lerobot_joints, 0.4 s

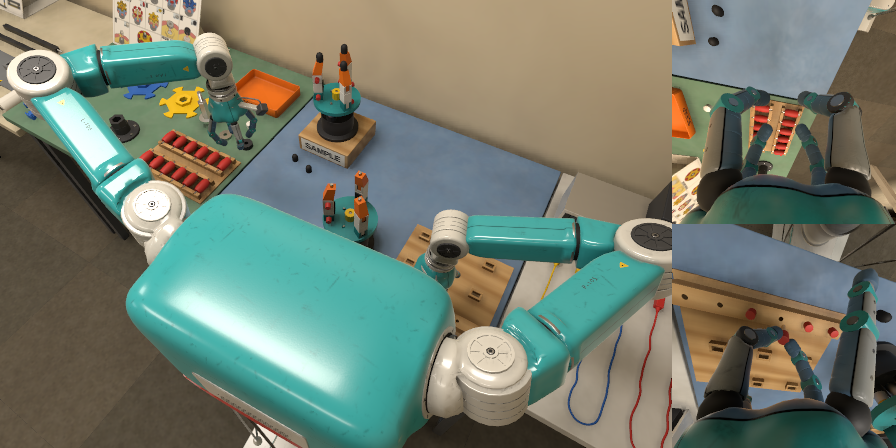R joints 83 52 -90 137 81 -72 46, 271 -151 77, -6 4 -100, 56 83 0, 8, tips 0 -11 123, 85 0 117, 0 10 123, -85 0 117. L joints 98 96 -90 121 -73 83 -84, 367 384 224, 0 0 -100, -60 -80 0, 44, tips 0 29 123, 29 0 123, 0 -29 123, -29 0 123. Torso joints 436. Base. Camera -176 -183 932, 50 28 -82, 46 -89 -2
{"right_j1.pos": 82.7, "right_j2.pos": 52.2, "right_j3.pos": -89.5, "right_j4.pos": 137.2, "right_j5.pos": 80.8, "right_j6.pos": -72.4, "right_j7.pos": 45.9, "right_grip.pos": 6, "right_thumb_x.pos": 0.0, "right_thumb_y.pos": -11.2, "right_thumb_z.pos": 122.9, "right_index_x.pos": 85.0, "right_index_y.pos": 0.0, "right_index_z.pos": 117.5, "right_middle_x.pos": 0.0, "right_middle_y.pos": 9.9, "right_middle_z.pos": 123.0, "right_ring_x.pos": -85.0, "right_ring_y.pos": 0.0, "right_ring_z.pos": 117.5, "left_j1.pos": 97.9, "left_j2.pos": 95.9, "left_j3.pos": -90.2, "left_j4.pos": 121.5, "left_j5.pos": -73.5, "left_j6.pos": 82.6, "left_j7.pos": -83.6, "left_grip.pos": 35, "left_thumb_x.pos": 0.0, "left_thumb_y.pos": 28.8, "left_thumb_z.pos": 122.8, "left_index_x.pos": 29.2, "left_index_y.pos": 0.0, "left_index_z.pos": 123.3, "left_middle_x.pos": 0.0, "left_middle_y.pos": -28.9, "left_middle_z.pos": 122.8, "left_ring_x.pos": -28.8, "left_ring_y.pos": 0.0, "left_ring_z.pos": 122.8, "t1.pos": 435.6, "forward.pos": 0.0, "left.pos": 0.0, "turn_left.pos": 0.0}

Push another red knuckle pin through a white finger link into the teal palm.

{"right_j1.pos": 76.3, "right_j2.pos": 51.7, "right_j3.pos": -78.3, "right_j4.pos": 106.1, "right_j5.pos": 122.7, "right_j6.pos": -74.1, "right_j7.pos": 6.1, "right_grip.pos": 0, "right_thumb_x.pos": 0.0, "right_thumb_y.pos": -2.8, "right_thumb_z.pos": 118.5, "right_index_x.pos": 85.6, "right_index_y.pos": 0.0, "right_index_z.pos": 117.4, "right_middle_x.pos": 0.0, "right_middle_y.pos": -3.4, "right_middle_z.pos": 115.6, "right_ring_x.pos": -84.6, "right_ring_y.pos": 0.0, "right_ring_z.pos": 117.9, "left_j1.pos": 97.8, "left_j2.pos": 95.9, "left_j3.pos": -90.2, "left_j4.pos": 121.4, "left_j5.pos": -73.5, "left_j6.pos": 82.6, "left_j7.pos": -83.7, "left_grip.pos": 35, "left_thumb_x.pos": 0.0, "left_thumb_y.pos": 28.9, "left_thumb_z.pos": 122.8, "left_index_x.pos": 28.9, "left_index_y.pos": 0.0, "left_index_z.pos": 123.1, "left_middle_x.pos": 0.0, "left_middle_y.pos": -29.0, "left_middle_z.pos": 122.7, "left_ring_x.pos": -28.9, "left_ring_y.pos": 0.0, "left_ring_z.pos": 122.7, "t1.pos": 435.5, "forward.pos": 0.0, "left.pos": 0.0, "turn_left.pos": 0.0}
